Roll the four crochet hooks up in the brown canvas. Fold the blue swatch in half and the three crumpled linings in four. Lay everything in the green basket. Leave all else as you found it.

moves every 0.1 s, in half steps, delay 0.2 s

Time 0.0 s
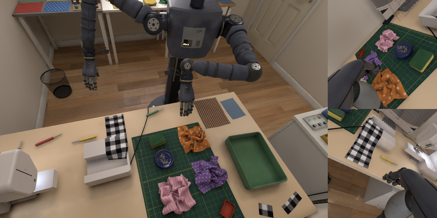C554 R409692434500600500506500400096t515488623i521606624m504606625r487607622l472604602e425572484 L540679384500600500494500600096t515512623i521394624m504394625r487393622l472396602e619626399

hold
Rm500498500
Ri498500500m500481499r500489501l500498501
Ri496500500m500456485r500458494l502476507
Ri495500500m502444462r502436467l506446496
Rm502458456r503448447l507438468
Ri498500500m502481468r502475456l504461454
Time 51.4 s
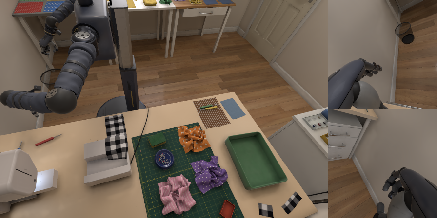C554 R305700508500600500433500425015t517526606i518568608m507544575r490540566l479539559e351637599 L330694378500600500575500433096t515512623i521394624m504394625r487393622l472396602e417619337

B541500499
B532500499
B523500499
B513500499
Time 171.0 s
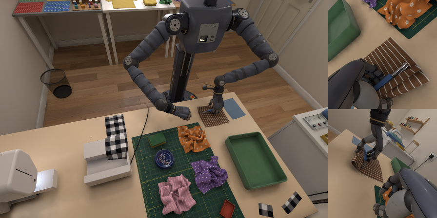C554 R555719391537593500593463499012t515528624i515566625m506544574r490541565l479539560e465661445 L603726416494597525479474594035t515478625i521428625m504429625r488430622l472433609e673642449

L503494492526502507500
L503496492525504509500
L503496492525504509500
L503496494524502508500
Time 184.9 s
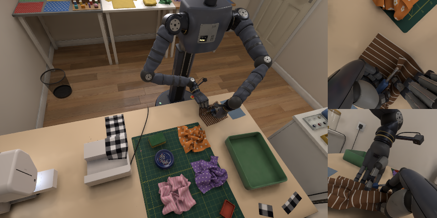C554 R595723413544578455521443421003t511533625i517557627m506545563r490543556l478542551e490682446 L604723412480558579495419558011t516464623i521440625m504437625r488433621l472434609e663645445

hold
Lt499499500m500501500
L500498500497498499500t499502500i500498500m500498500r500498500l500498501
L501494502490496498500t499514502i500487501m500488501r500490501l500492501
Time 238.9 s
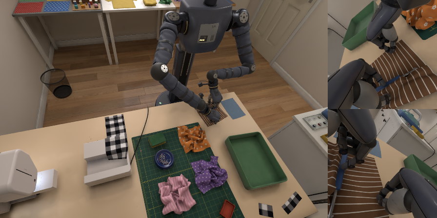C554 R602729392514599499599486494000t511544623i517549625m506545563r490543556l478542551e508640407 L604725422500600500455501589009t515470624i515436626m506456574r490460566l478461560e668680476

Lt500502500i501506500
Li501506500
Li500506500
Li500506499
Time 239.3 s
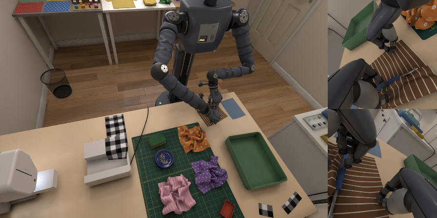C554 R602729392514599499599486495000t511544623i517549625m506545563r490543556l478542551e508640407 L604725422500600500455500589004t515468624i516443626m506456574r490460566l478461560e667680476

Li501506499
Lt501500500i500503499
Lt501495499i501505498m500500499r500500499l501500499
Lt501493499i501506498m500500497r500500497l501500497
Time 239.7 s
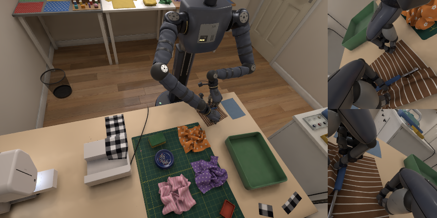C554 R602729392514599499599486495000t511544623i517549625m506545563r490543556l478542551e508640407 L604725422500600500455501589001t515469624i517450625m506456574r490460566l478461560e667680476

hold
L502504499m500500497r500500497
Li501505498m500500497r500500497l500500498
Lt500493499i501506498m500500497
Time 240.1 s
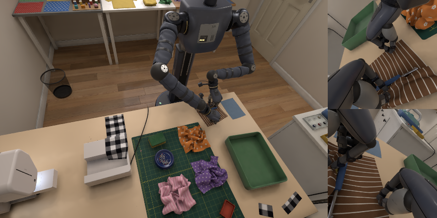C554 R602729392514599499599486495000t510544623i517549625m506545563r490543556l478542551e508640407 L604725422500600500455500589000t515467624i517452624m506456571r490460563l479461557e667680476

Lm500500497r500499498l500499498
hold
Lt500492498i501508497r500499499l500499499
Lt501491498
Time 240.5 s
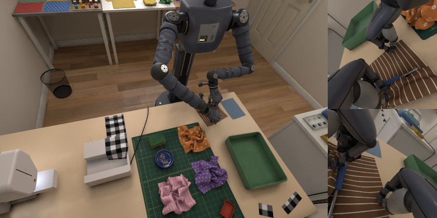C554 R602729392514599499599486495000t510544623i517549625m506545563r490543556l478542551e508640407 L604725422500600500455500589000t515467624i517452625m506456568r490460561l479460555e668680476

hold
hold
hold
hold
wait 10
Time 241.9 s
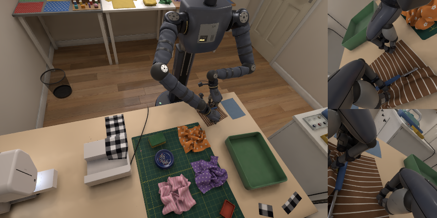C554 R602729393514599499599486495000t510544623i517549625m506545563r490543556l478542551e508640407 L604725422500600500455500589000t515467624i517452625m506456567r490459560l478460554e668680476

hold
hold
hold
hold
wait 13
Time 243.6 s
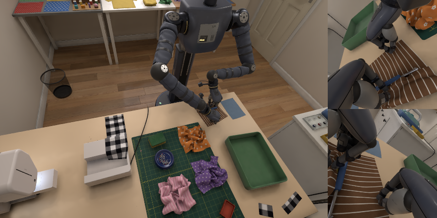C554 R602729393514599499599486495000t510544623i517549625m506545563r490543556l478542551e508640407 L604725422500600500455500589000t515466624i517452625m506456567r490459560l478460554e668680476

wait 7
L501502502
L501500502
L501498502t501491498i502509497
L500494500t501490497i502510496
L500490500t501488497i502511496m500500499r500499499l500500499
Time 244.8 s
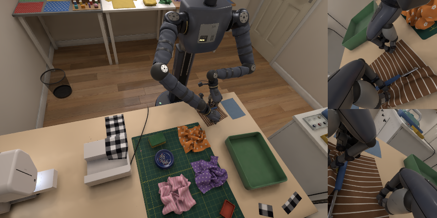C554 R602729392514599499599486495000t510544623i517549625m506545563r490543556l478542551e508640407 L604725422500600500455500589000t515466624i517452625m506456567r490459560l478460554e668680476

L498488501t501487496i502512495m500499498r500499498l500499498
L500490500t501486495i502513494
L501490497t501486496i501514494m500499498r499499498l500499498
L501492497m500500498r499499498
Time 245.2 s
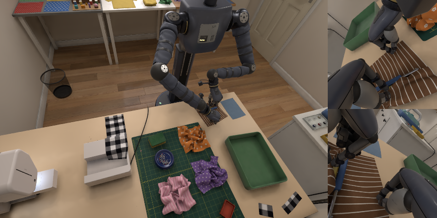C554 R602729392514599499599486495000t510544623i517549625m506545563r490543556l478542551e508640407 L604723423500600500455500589000t516466625i521452625m506456566r490458559l478459553e668680476

L502494495t502486496m500500498
L503498494
L505500493
L503500494r500499499
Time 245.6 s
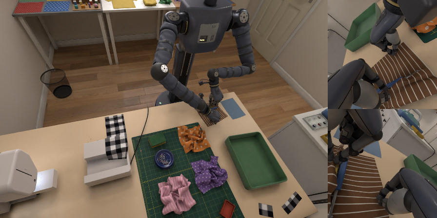C554 R602729392514599499599486495000t510544623i517549625m506545563r490543556l478542551e508640407 L604722421500600500455501589000t514466625i517452624m506455563r490457557l478458552e668679475

L502500495l500500499
L503500496
L501500497
hold
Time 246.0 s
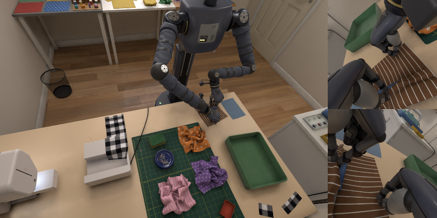C554 R602729392514599499599486495000t510544623i518549625m506545563r490543556l478542551e508640407 L605722420500600500455501589000t514466625i517452624m506455563r490457556l478458551e668679475

hold
Ll501500500
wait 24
L502500499
hold
L503502496499500503500
L503502494
Rt508526488 L505502493497500504500
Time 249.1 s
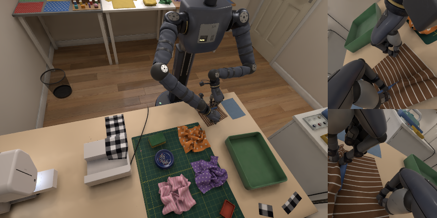C554 R602729392514599499599486495000t510544623i518549625m506545563r490543556l478542551e508640407 L605722420500600500455501589000t514466625i517452624m506455563r490457556l478458551e668679475

L506502490497500504500
L507504492498500505500
L505506493497500506500
L505506493497500506500
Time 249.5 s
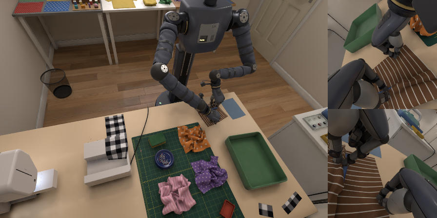C554 R602729392514599499599486495000t510545623i518549625m506545563r490543556l478542551e508640407 L606722418497600498455501589000t514466625i517452624m506455563r490457556l478458551e670678476

L505506493497500506500e511494503
L505506493497500506500
L503508494
L503508496499500503500
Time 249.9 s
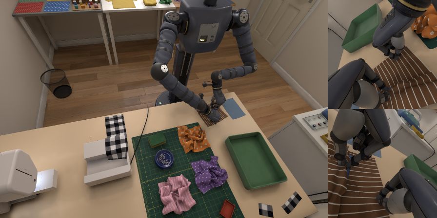C554 R602729392514599499599486495000t510545623i518549625m506545563r490543556l478542551e508640407 L607724417493600496455501589000t514466625i517452624m506455563r490457556l478458551e672678477

L501508497
hold
L500504500
L500502500
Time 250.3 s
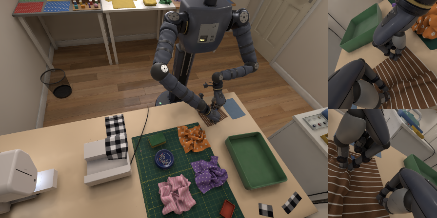C554 R602729392514599499599486494000t510545623i518549625m506545563r490543556l478542551e508640407 L607725416491599495455500589000t514466625i517452624m506455563r490457556l478458551e673678478

hold
hold
hold
hold
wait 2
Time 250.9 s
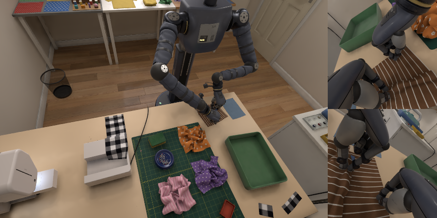C554 R602729392514599499599486495000t509545623i518549625m506545563r490543556l478542551e508640407 L607725416491599495455500589000t514466625i517452624m506455563r490457556l478458551e673678478

R500500500i504479487
Rt509518491i503486491
Lt502487496i502511495r500501501l500500501
Ri503488493 Lt501496498i500498499m500501504r500502504l500500503
Rt508510497i502494496m500500498r500501498l500501498 Lt501506499i498484501m500500506r500502507l501502506
Rt506502501i501502499m500501498 Lt501509500i498476502m500502508r500502508l501502507
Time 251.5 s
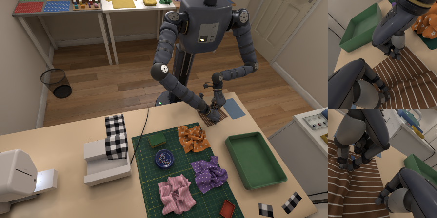C554 R602729392514599499599486495000t509552620i519537620m506546563r490543556l478542551e507640407 L607725416491599495455500589000t514466625i517452624m506455563r490457556l478458551e673678478

Rt506494505i500509502m500501498 Lt500511501i498480501
Rt505495504m500499501r500500501l501499501 Lt500507501i499491500m500501504r500501503l500501503
Rm500498504r500499503l501498503 Lr500500502
Rt506502500i501500501m500497505r500498505l501498504 Lt500503500m500499502
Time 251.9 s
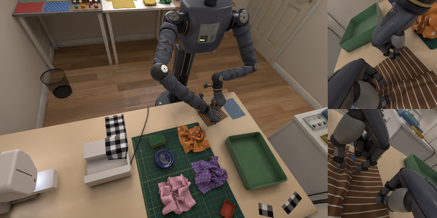C554 R602729392514599499599486495000t509549623i520541620m506547561r490543554l478543549e507640407 L607725416491599495455500589014t515473624i515431626m506457572r490460565l479460558e673678478

Rt507513494i502491496
Rt509522488i504482491m500498502r500500501
Rm500499500r500501498l500501499
Rt509519490i504486492 L500500500
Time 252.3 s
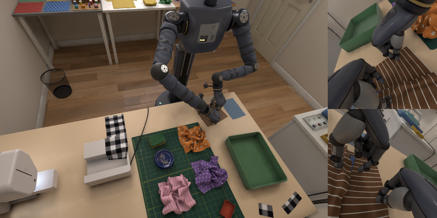C554 R602729392514599499599486495000t508550622i519540620m506545564r490541559l478541553e507640407 L607725416491599495455500589017t515476624i515431625m507457574r490460566l478461559e673678478

Rt509518491i504486492l500501498 L500498500
Rt508517492i503487492m501500500r499501499 L500496500
Rt507510496i503494495m500501498r499501498l500501498 L499494503t500500501
Rt506502501i502502499r500501498 L499492503t500499500
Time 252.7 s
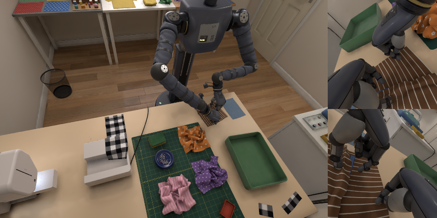C554 R602729392514599499599486495000t509552621i519538620m506545563r490542557l478542552e507640407 L607725416491599495455500589018t515476624i515431625m507457574r490460566l478461559e673678478

Rt505494504i500510502m500501498r500501498l500501498 L498492501498500501500
Rm500499501r500500501l501499501 L500490500
Rt504496503i500508503m500498503r500499503l501498503 L501492502t500499500
Rt505502500i501501501m500497505r500498504l501498504 L499492503
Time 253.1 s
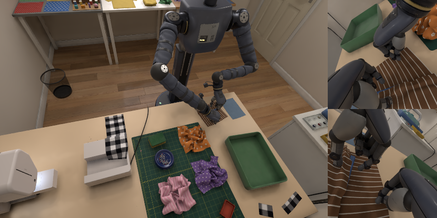C554 R602729392514599499599486495000t509549623i520541619m506547562r490544555l478543550e507640407 L607724416491599495455501589017t515476624i515431625m507457574r490460566l478461559e673678478

Rt506512495i502491497 L498492501
Rt508521489i503483492m500498502r500500501l500500501 L500492500499500503500
Rm500499500r500501498l500501499
Rl500501498 L501498502
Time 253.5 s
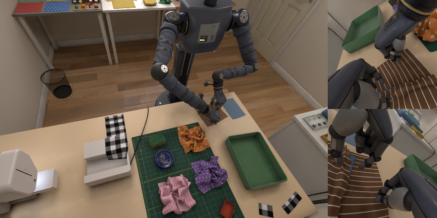C554 R602729392514599499599486495000t508550622i519540619m506545564r490542559l478541553e507640407 L607722416490599494455501589017t515475624i515431625m507457574r490460566l478461559e673678478

Rt509518490m501500500r500501498
Rt508518491r500500498 L500498500
Rt507510496i502495496m501501498r500501498l500501498
Rt505502502i501503500m500501498r500501498
Rt505494504i500511503m500501498r500501498l500501498
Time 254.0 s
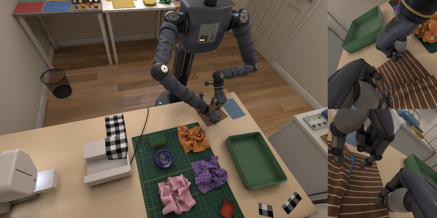C554 R602729392514599499599486495000t509552621i519537619m506545562r490543556l478542551e507640407 L607721416489599494455501589016t515475624i515431625m507457574r490460566l478461559e673677478

Rt505495503m500499501r500500501l501499501 Lt500509500i500492500
Rt505501500i500503501m500497504r500498503l501498503 L499500503t500517500i500484500
Rt507512495i502492497r500498504l501498504 L500500504t500522500i500479500
Rt509521489i504483492m500498502r500499502l500499502 L501500506502502499500
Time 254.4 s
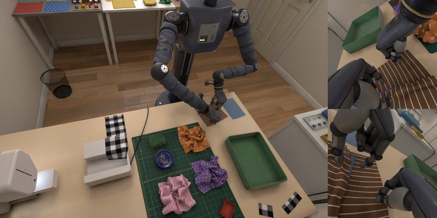C554 R602729392514599499599486495000t508549623i520541619m506547562r490543555l478542550e507640407 L607721416489599494455501589022t515479624i515427626m506456574r490460566l478461559e673677478

Rt509521489i504485492m500499501r499501499l500501500 L502500508
Rt509519490m500499500l500501498 L502498508502502499500
Ri503487493 L502498508
Ri503489493r500500499 L500498509501502497500
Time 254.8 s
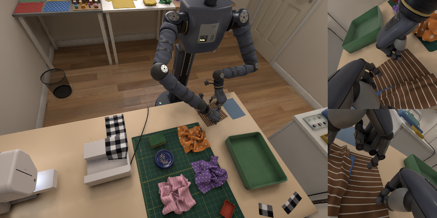C554 R602729392514599499599486495000t509552621i519537619m506545563r490542558l478541552e507640407 L607721418490599495456500590050t515498624i515409626m506456574r490460566l478461559e674677479

Rt507510497i502495497m500501498r500501498l500501498 L501498511
Rt506502501i501503499r500501498 L501498511502502499500
Rt505494504i500511503r500501498 L503500510
Rm500499502r500500501l501499501 L502500508502502499500
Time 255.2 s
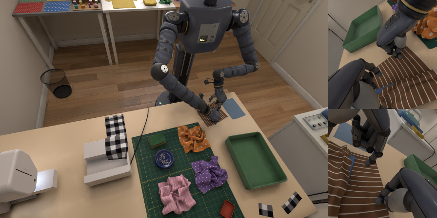C554 R602729392514599499599486495000t508551621i519537619m506546562r490543556l478542550e507640407 L608721420491600496457500590051t515498624i515408626m506456574r490460566l478461559e675677480

Rt504496502i500508503m500498504r500499503l501499503 L501500506
Rt506507498i502497499m500497505r500498504l501498504 L500498504502500499500
Rt507517492i503488495m500498503
Rt508521489i503485493m500499501r500500499l501500500
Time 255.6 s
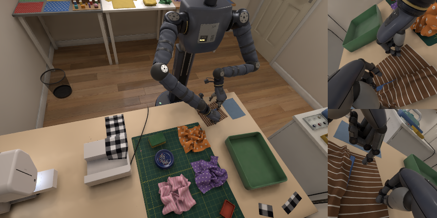C554 R602729392514599499599486495000t508549623i520541619m506546563r490543557l478542552e507640407 L608721421492600497458499591051t515498624i515408626m506456574r490460566l478461559e675677480

Ri501488495m500499500l500501498
Rt508517491i504486492m501499500
Ri504486492m501500500r500501499
Rt507510496i502493496m501501498r500501498l500501498 L500502500
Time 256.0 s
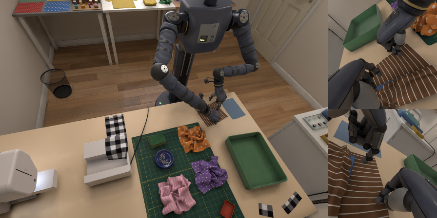C554 R602729392514599499599486495000t509553621i519538620m506545563r490542557l478541552e507640407 L608721422492600498458499591051t515498624i515408626m506456574r490460566l478461559e675677480

Rt506501501i501502500m500501498r500501498
Rt505493504i500510502m500500498r500501498 L501504502
Rm500498501r500500501l501500501 L501506502
Rt504495503i500508502m500498503r500499503l501499503 L501508502
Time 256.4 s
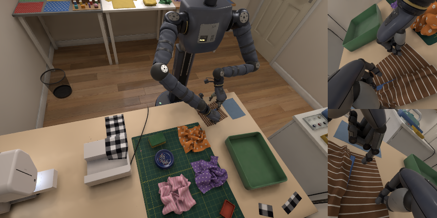C554 R602729392514599499599486495000t509550622i520540620m506547562r490543555l478542550e507640407 L608721422492600498458499591051t515498624i515408626m506456574r490460566l478461559e675677480

Rt504496502m500498504r500498504l501498504 L501510502e504498498
Rt506506498i502497499m500498504r500499503 L501512502
Rt507517492i503488495m500498503 L501512502
Rt508520489i503484493m500499501r500500499l500501499 L499512503
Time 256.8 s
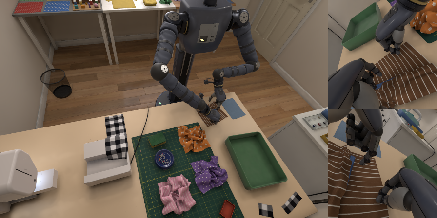C554 R602729392514599499599486495000t509550623i520541619m506546564r490542559l479541553e507640407 L608723422492600498458499591051t515498624i515408626m506456574r490460566l478461559e675677480

Rt506517490i502487494m500500499r500501498 L499512503
Ri504486492r500501497l500501498 L499510503
L499510503
Rt507509497i502494496m500500498r499501498l500501498 L499512503
